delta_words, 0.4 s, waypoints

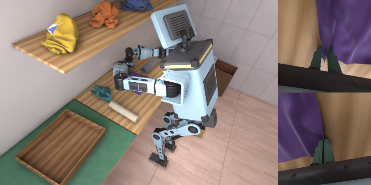R 13 1136 1450, 2 100 -1, -91 3 40, 2. L -45 1135 1253, 0 100 -1, 89 -1 -45, 15. Base. Camera 1149, 7 69 72, 99 -10 0

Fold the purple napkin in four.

R left 1 down 1 tipaway 0 open 2 L right 6 down 2 near 3 tipaway 0 close 10 B500500500
